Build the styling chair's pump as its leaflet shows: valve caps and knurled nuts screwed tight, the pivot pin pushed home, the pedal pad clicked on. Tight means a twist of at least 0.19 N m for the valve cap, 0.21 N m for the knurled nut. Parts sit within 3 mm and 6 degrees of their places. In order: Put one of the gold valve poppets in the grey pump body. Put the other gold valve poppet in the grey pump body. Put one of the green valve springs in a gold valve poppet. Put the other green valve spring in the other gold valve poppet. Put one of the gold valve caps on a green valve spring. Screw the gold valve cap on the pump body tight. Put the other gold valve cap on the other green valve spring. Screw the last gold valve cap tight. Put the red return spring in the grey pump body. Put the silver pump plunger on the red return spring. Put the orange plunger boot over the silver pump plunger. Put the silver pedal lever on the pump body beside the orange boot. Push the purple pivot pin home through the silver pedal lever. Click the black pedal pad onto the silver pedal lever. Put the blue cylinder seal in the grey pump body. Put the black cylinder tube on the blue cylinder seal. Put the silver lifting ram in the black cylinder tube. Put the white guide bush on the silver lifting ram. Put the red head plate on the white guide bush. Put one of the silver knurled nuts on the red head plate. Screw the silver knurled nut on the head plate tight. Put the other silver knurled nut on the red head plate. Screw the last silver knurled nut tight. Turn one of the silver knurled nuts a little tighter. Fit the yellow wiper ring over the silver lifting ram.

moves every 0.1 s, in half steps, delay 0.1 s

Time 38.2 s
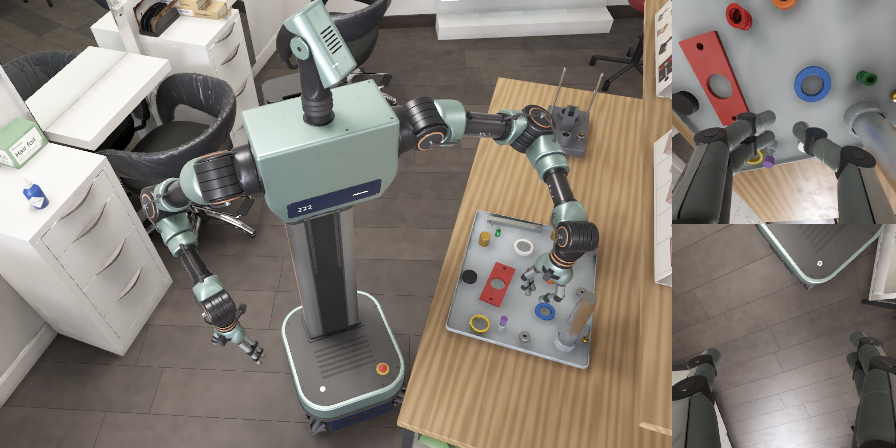C550 R411845426500600500593500462126t500425646i512574647m488574647e374750486 L617799436484599499566510426017t500518646i512484646m488484646e614726513

L559524510494538503500
L559522506495538501500
L558518496495538501500
L554514490493538500500
L553510484493538500500
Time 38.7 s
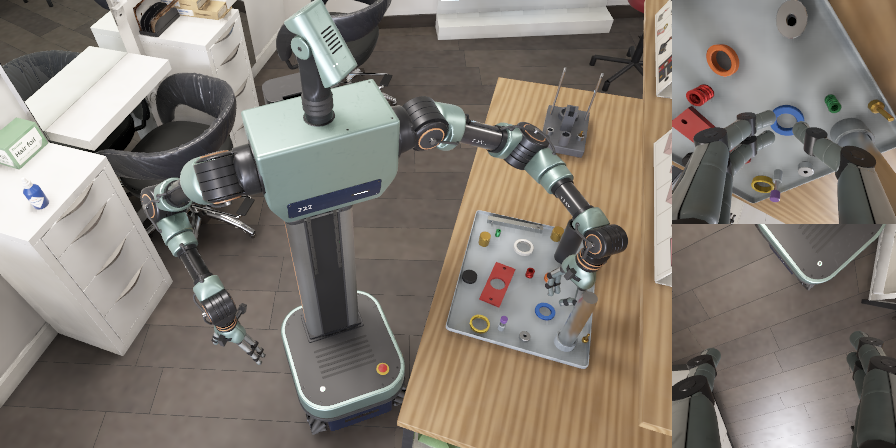C550 R411845426500600500593500462126t500425646i512574647m488574647e374750486 L633805437480598500536507407017t500518646i512484646m488484646e610736509

L549508479493536500500
L536506477493532500500
L526502475494526499500
L517498470497518498500
L511496465498510499500
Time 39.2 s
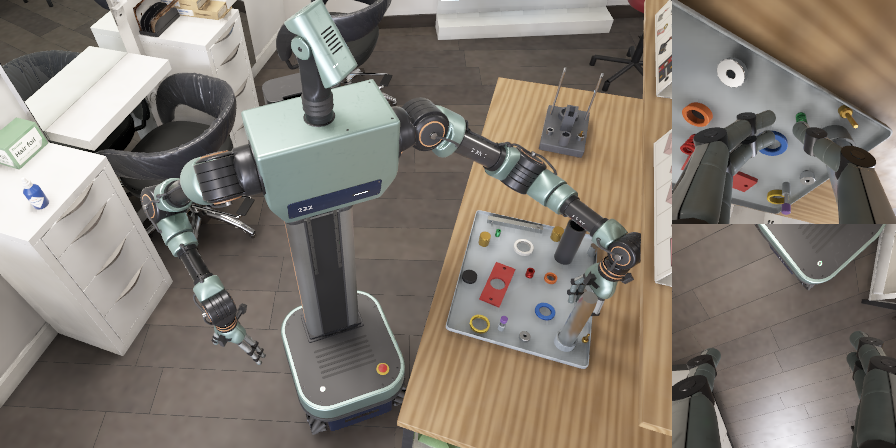C550 R411845426500600500593500462126t500425646i512574647m488574647e374750486 L644807431479598499509501400017t500518646i512484646m488484646e607744495

L506496457498508499500
L499494453498506499500
L495492453498506499500
L494492462
L496494479
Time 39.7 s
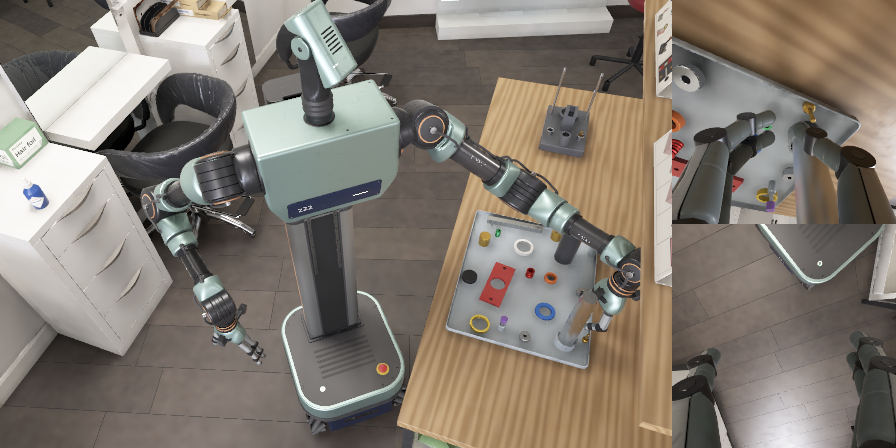C550 R411845426500600500593500462126t500425646i512574647m488574647e374750486 L645806419479598499502500400017t500518646i512484646m488484646e605747480

hold
hold
L499498502
L498498499500502500500
L497500489503504499500
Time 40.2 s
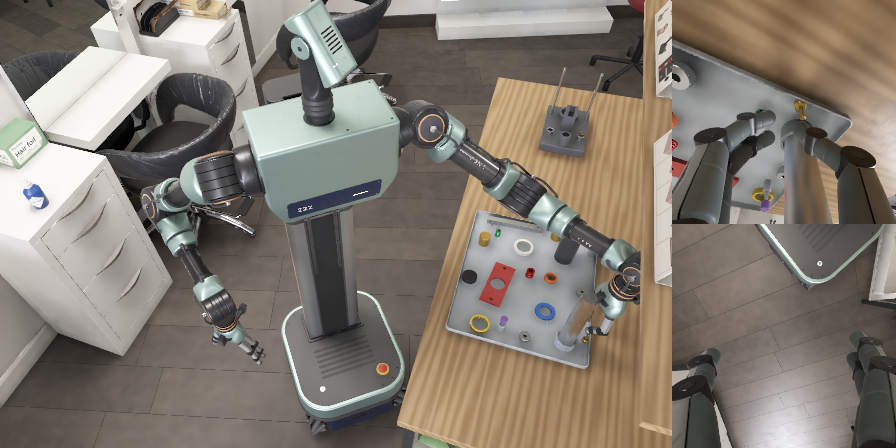C550 R411845426500600500593500462126t500425646i512574647m488574647e374750486 L645806417479598499501500400017t500518646i512484646m488484646e604747477

L495502481504506500500
L495506476504508500500
L495512481505508499500
L496520491
L498528499
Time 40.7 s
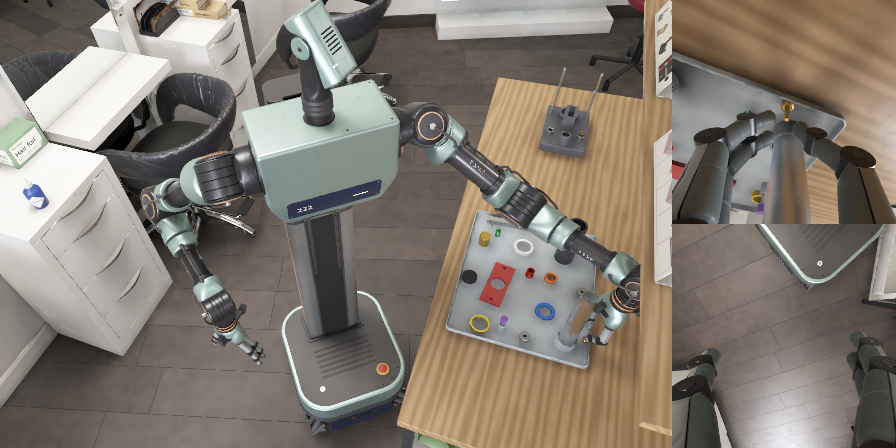C550 R411845426500600500593500462126t500425646i512574647m488574647e374750486 L644809412479598505495504400017t500518646i512484646m488484646e601747468

L499526502
L497522501
L499516502
L499514502
hold
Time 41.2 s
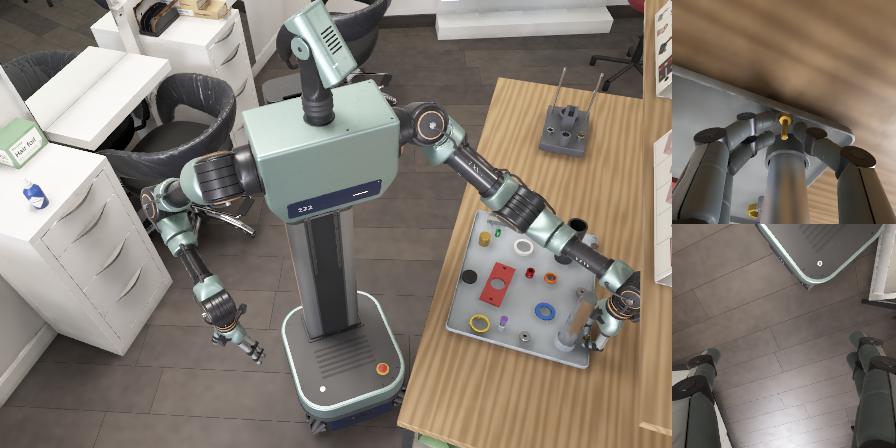C550 R411845426500600500593500462126t500425646i512574647m488574647e374750486 L644815412479598505495504400017t500518646i512484646m488484646e600747465

L499500502
L499500502t500496500i500503500m500503500
Lt500495500i500504500m500504500
Lt500495500m500504500
Lt500495500i500504500m500504500
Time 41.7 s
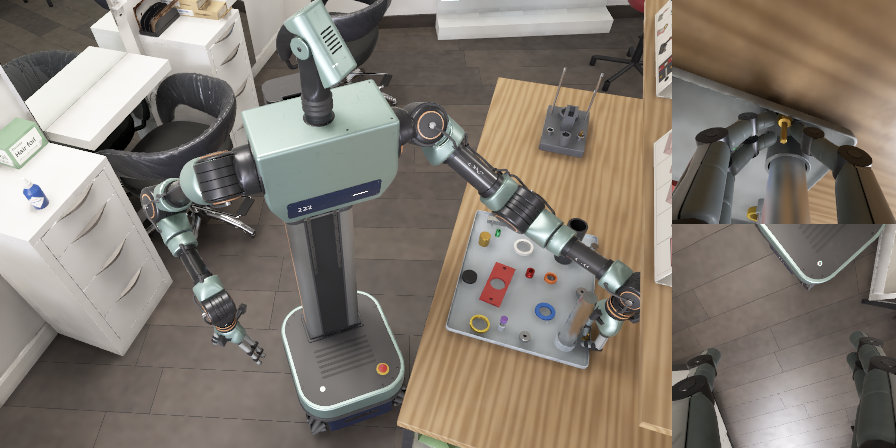C550 R411845426500600500593500462126t500425646i512574647m488574647e374750486 L644816412480598505496504400011t500514646i512485646m488486646e600747465

Lt500500499i500499500m500504500
Lm500504500
Lt500501499m500504500
Lm500504500
L499496502t500501500m500505500
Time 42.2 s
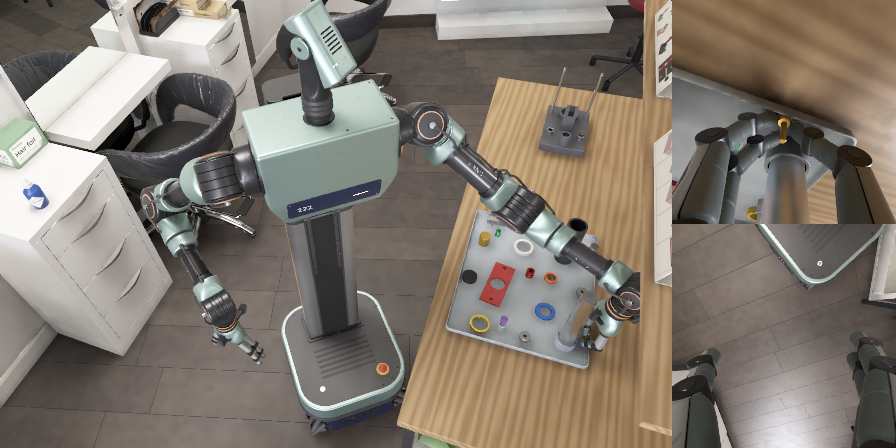C550 R411845426500600500593500462126t500425646i512574647m488574647e374750486 L644816412480598505496504400009t500514645i512485646m488491646e600747465

Lt500499500m500501500
L499494502t500496499i500503500m500502499
Lt500494498i500505499m500502498
Lt500497499i500503499m500501499
Li500503499
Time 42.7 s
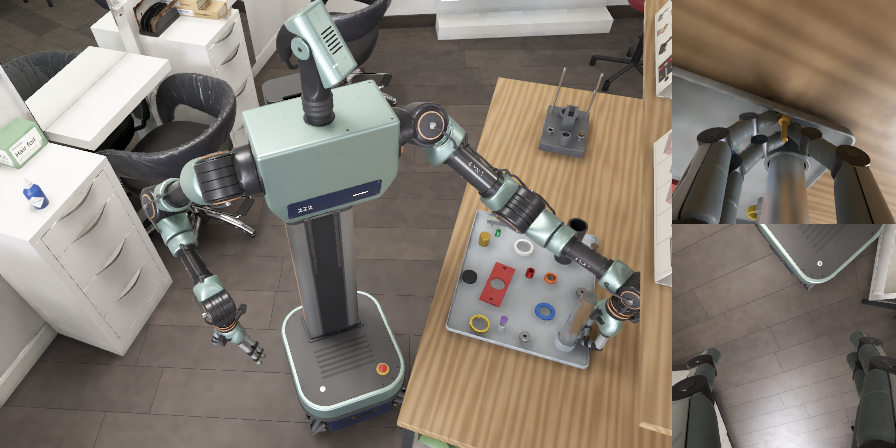C550 R411845426500600500593500462126t500425646i512574647m488574647e374750486 L644815412480598505495504400003t500511644i512486646m488495645e600747465

Lt500499500
Li500502500
Lt500499500i500501500
Lt500501500i500499500
Lt500502500i500498500m500498500
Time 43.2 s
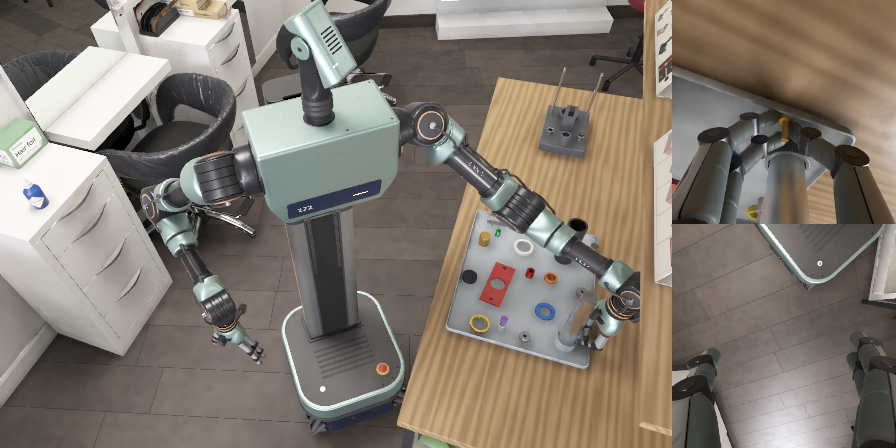C550 R411845426500600500593500462126t500425646i512574647m488574647e374750486 L644815412479598505495504400003t500511645i512486647m488495645e600747465

Lt500504500i500496500m500496500
hold
Li500498500m500494501
Lt500502500i500501500m500492501
Lt500502501m500493501
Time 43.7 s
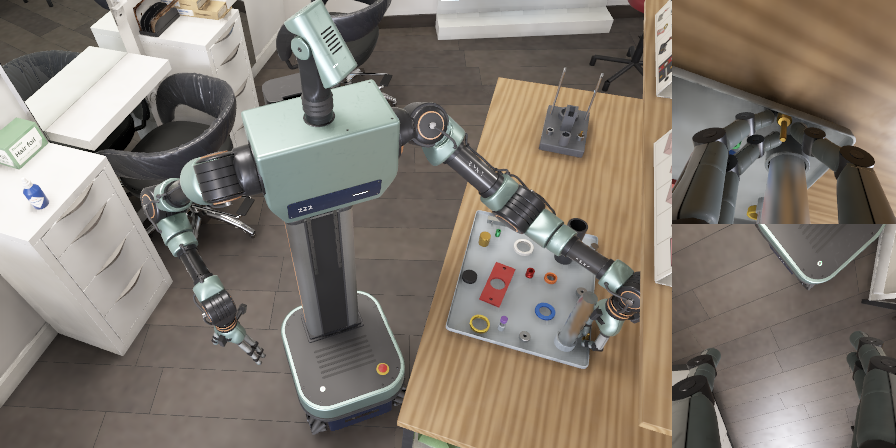C550 R411845426500600500593500462126t500425646i512574647m488574647e374750486 L644815412479598505496504400011t500515645i512482647m488490645e600747465

L499498502504500500500m500495501
L498498499507500500500
L498498499508500498500t500501500
L497500501507500500500m500499500
L499502502504500500500
